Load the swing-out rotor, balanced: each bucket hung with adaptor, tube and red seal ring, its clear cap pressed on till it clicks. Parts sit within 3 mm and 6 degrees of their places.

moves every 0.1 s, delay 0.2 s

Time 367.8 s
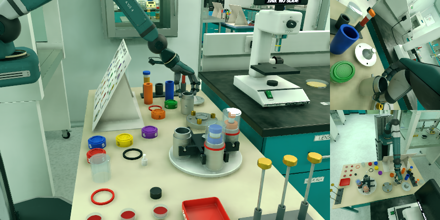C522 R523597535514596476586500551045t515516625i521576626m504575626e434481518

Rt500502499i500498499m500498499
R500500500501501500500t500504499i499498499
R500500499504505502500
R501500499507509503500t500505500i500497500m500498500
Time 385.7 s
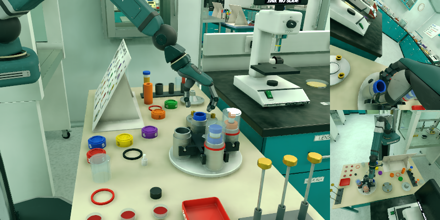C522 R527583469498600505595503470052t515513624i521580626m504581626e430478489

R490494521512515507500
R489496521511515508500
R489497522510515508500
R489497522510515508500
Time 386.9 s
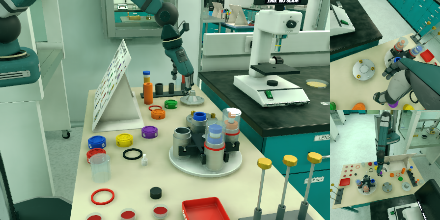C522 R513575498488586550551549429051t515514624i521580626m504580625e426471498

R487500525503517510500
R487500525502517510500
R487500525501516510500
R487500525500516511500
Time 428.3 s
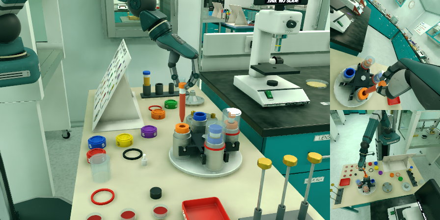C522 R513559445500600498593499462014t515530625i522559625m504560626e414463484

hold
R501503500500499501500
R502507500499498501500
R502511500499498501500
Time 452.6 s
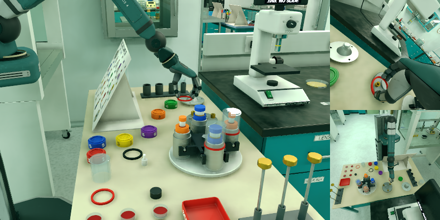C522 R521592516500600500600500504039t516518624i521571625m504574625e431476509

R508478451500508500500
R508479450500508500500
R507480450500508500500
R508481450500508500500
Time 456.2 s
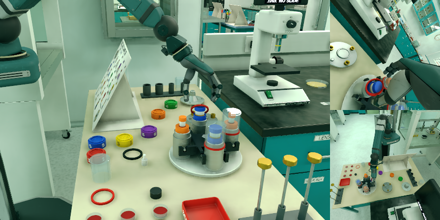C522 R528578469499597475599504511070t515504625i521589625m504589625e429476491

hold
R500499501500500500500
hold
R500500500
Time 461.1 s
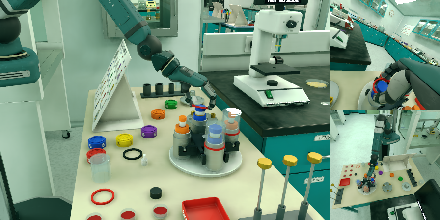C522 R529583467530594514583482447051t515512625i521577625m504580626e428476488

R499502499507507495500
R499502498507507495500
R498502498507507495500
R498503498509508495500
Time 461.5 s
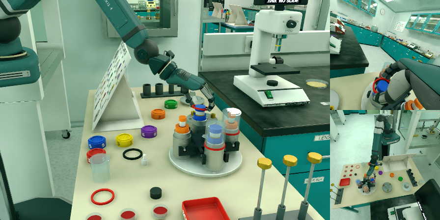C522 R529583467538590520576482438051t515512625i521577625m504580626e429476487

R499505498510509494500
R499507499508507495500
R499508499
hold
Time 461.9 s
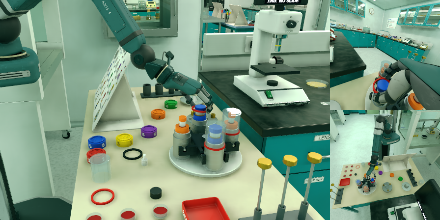C522 R529585466547584527567486427051t515512625i521577625m504580626e429477486

R500501500
R500500500
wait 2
R499503500
R499506500
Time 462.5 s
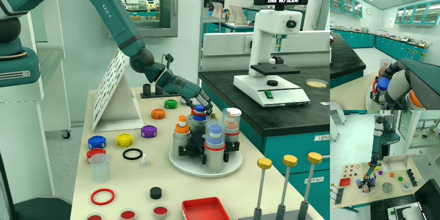C522 R529586466548583527566486426051t515512625i521577625m504580626e430479486

R499509500
R500510500
R500510500
R500508500
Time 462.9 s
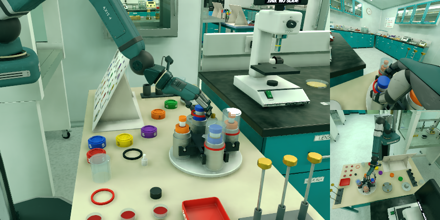C522 R529588466549583527566486426051t515512625i521577625m504580626e431480486

R500507500
R500506500
R500506500
R500506500
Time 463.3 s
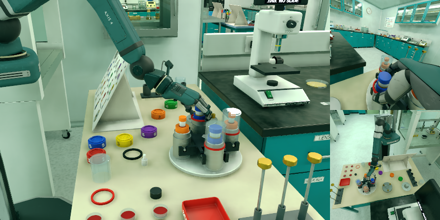C522 R529592466548583527566486426051t515512625i521577625m504580626e433483485

R500505500
R500504500
R500504500
R500504500m500498499
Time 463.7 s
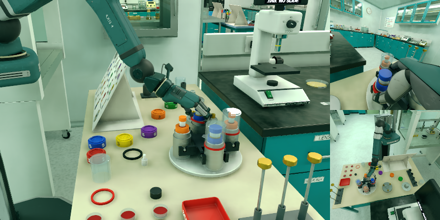C522 R529594466549583527566486426051t515512625i521577625m504580626e434484485

Rt500501500m500499500
Rt500499500i500501500m500501500
Rt500497500i500504500m500504500
Rt500494500i500506500m500505500
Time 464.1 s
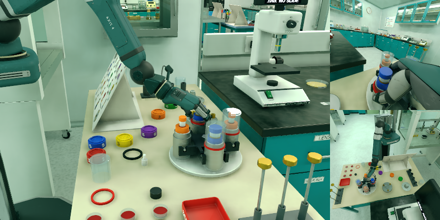C522 R529596466548583527566486426051t515512625i521577625m504580626e434485485

Ri500508500m500506500
Rt500497500
Rm500502500
Rt500501500m500500499
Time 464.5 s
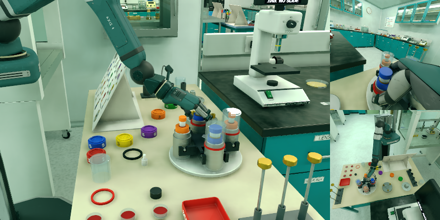C522 R529596466548583527566486426062t515507625i521583626m504585626e434485485

hold
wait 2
R500492500
R499482499
R493473494499500501500
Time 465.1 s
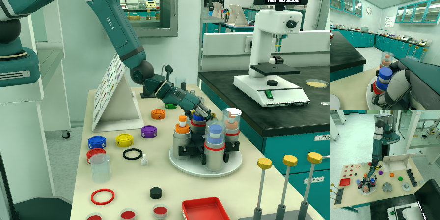C522 R529595466548583527566486426064t515507625i521586625m504586625e434485485

R487468487497500503500
R479471478496500505500
R472477472494501506500
R467484467494501507500
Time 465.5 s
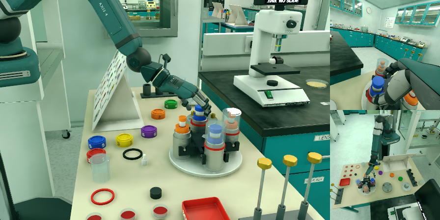C522 R525584462546585525566485426064t515508625i521586625m504586625e429477485

R466488466494501508500
R466497465494501508500
R466506465494501508500
R466513464495501508500
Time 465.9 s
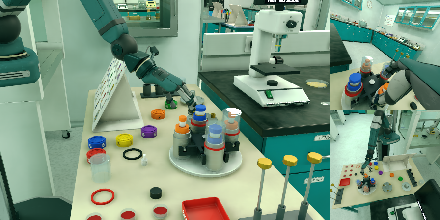C522 R509578447537592516566486427064t515508625i521586625m504586625e418467481

R466514464495501508500
R465515464495501509500
R465515464496501509500
R465515463496501509500
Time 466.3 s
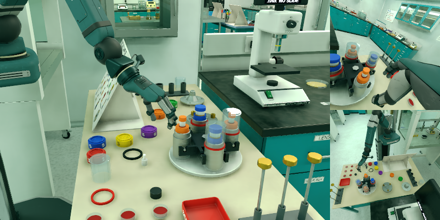C522 R497583435528596509567488427064t515508625i521586625m504586625e415467476

R465515463496501508500
R465515463497501508500
R465515464497501508500
R465515464498501508500
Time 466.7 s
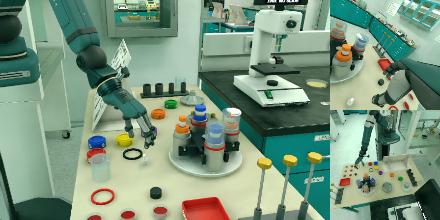C522 R482590420516599504567492426064t515508625i521586625m504586625e412468469

R466517464498501508500
R470523468498501507500
R475529474499500506500
R483527483499500504500
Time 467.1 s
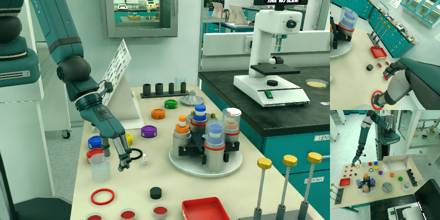C522 R468597406505600501566497425064t515508625i521586625m504586625e409472461

R491520491
R496511497
hold
R499500499500500500500
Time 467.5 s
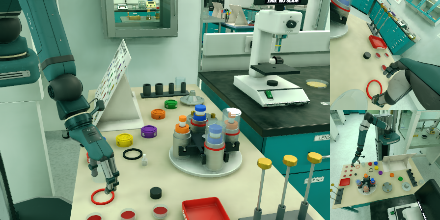C522 R462607400500600500566500425064t515508625i521586625m504586625e410478454

hold
R500500500
R500505500
R500510500
R500513499
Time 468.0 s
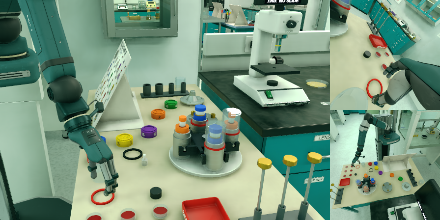C522 R462607400500600500566500425064t515508625i521586625m504586625e410479453

R500514499t500504500i500495500m500495500
R500513500
R499511501t500504500i500495500m500495500
R500506500t500504500i500495500m500495500
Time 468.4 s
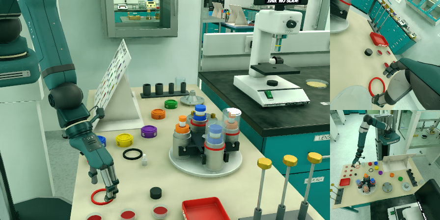C522 R462612399500600500566500425062t515508625i521586625m504586625e411483451

R500504500t500504500i500495500m500495500
Rt500504500i500495500m500495500
Rt500504500i500498500m500495500
Rt500502500m499500500
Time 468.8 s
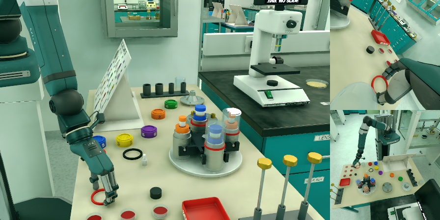C522 R462615399500600500566500425050t515513625i521578626m504578625e412485450

Rt500505499i500496499m500500499
Rt500506499
R500499500t500507499i500495499m500497499
Rm500497500
R500499500t500505500i500495500m500497501
Rt500505500i500495500m500497500
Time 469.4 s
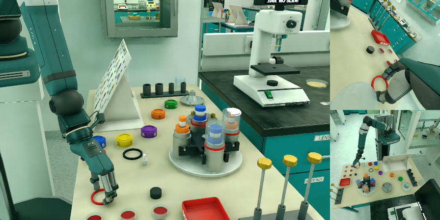C522 R462615399500600500566500425041t515519624i521574625m504576624e412485450

R500499500t500506500
Rt500507499
hold
Rt500505499
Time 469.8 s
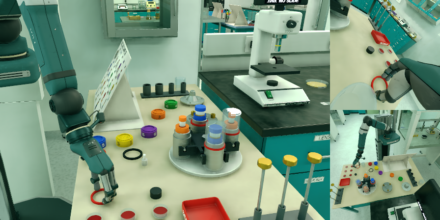C522 R462615399500600500566500425040t515519624i521573625m504575625e412485450

Rt501504500i500497500m500498500
R500499500t501505499
R501492501t501506499i500496499
R503482503500499500500t500504499i500498499
R508469508500498500500
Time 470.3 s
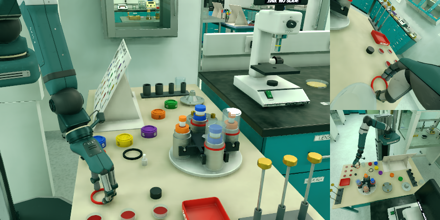C522 R462614399500600500566500425040t515519624i521573626m504575625e412485450

R514460513500496500500
R522459519500494500500i499497500
R528465524500493500500t501506499
R534471529501492500500t501507499i499496499m500497499
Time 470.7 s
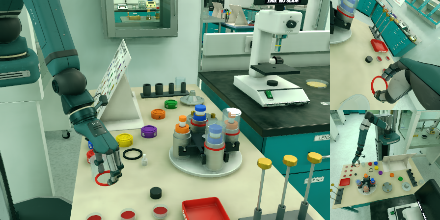C522 R466601403500600499569499428040t515519624i521573625m504575625e410477456

R537476532501491500500
R538479534500490500500
R539479535500490500500
R540479534500491500500
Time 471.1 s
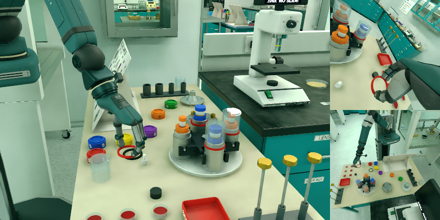C522 R480589415500600500578500437040t515519624i521573625m504575625e411470465

R540479534501491500500
R539480535500491500500
R539481535500491500500
R539486535500492500500
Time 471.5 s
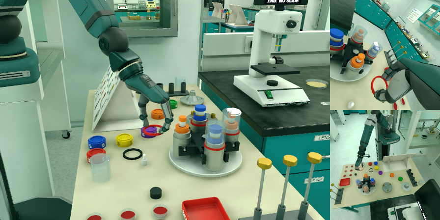C522 R496581428500600500585500448040t515519624i521573625m504575625e414468473

R536493533500492500500
R528500525500494499500
R517503516500497499500
R508503508
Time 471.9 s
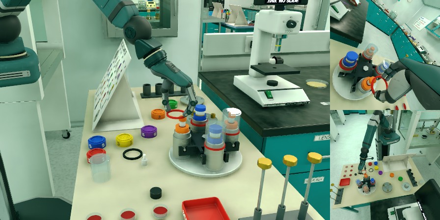C522 R511576441499600500591500459040t515519624i521573625m504575625e419469479

hold
R501500501500500500500
hold
hold
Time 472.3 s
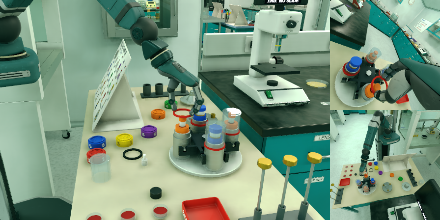C522 R514577444500600500592500460040t515519624i521573625m504575625e421471480

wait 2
R499503500
R498507501
R498511501
R499514501
R500517500
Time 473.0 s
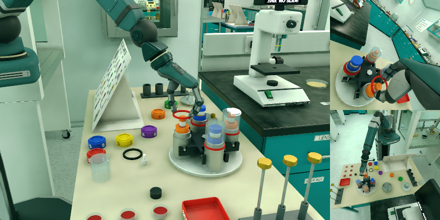C522 R514579444500600500592500460040t515519624i521573625m504575625e422471480

R500518500
R500519500
R500518500
R500515500
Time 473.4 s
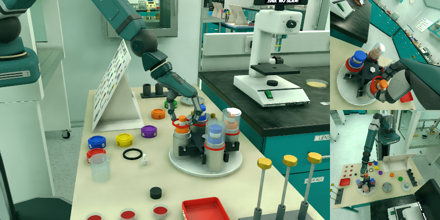C522 R513586445500600500592500460040t515519624i521573625m504575625e424475479

R500510500
R500507500
R499505500
R500504500t500503500i500498500m500500499
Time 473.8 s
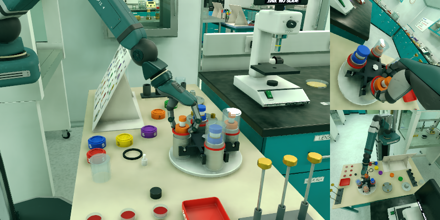C522 R514591445500600500592500460040t515519624i521573625m504575625e427478478

R500503500t500498500i500504500m500504500
R500504500t500494500i500507500m500506500
R500504500t500493500i500508500
Rt500494500
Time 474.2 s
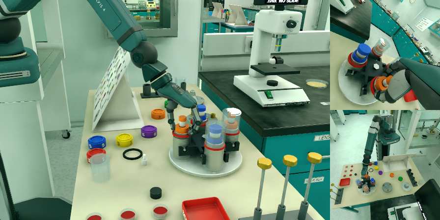C522 R513593445500600500592500460043t515518624i521575625m504577625e427479478

R500500500t500497500m500502500
Rt500499500
hold
R500499500t500501500
R500492500
R499483500
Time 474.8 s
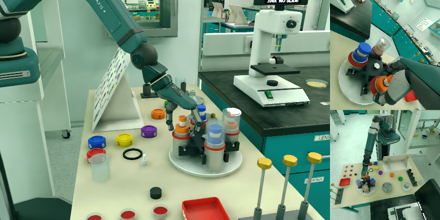C522 R513594445500600500592500460055t515512624i521582625m504581625e428480478

R497469499
R492461497500501500500t500494500i500506500m500506500
R482464492500503500500t500492500i500507500m500507500
R472477488500504500500t500493500
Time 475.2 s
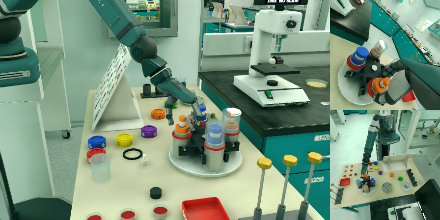C522 R513587444500600500592500460054t515512624i521582625m504582625e425475479

R464494484500505501500
R459507482500506501500
R456515481500507500500
R455517480500508500500
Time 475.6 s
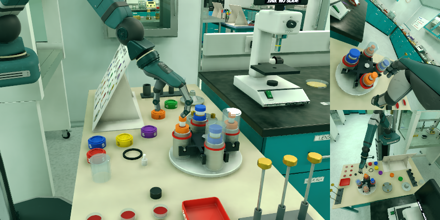C522 R503577440500600500589499455068t515505624i521588625m504588625e416466479

R455518480500508501500
R456518480500508501500
R456518480500508500500
R455518480500509500500
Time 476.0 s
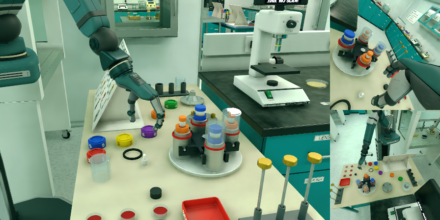C522 R485584433500600500584500446068t515505624i521588625m504588625e410464475

R455519480500509501500
R459518481500508501500
R469516485500506501500
R479513490500504500500
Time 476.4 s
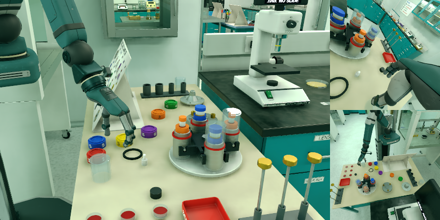C522 R467591425501600500577500436068t515505624i521588625m504588625e406464470

R489507495500502500500
R496502498500501500500
R499500499
hold
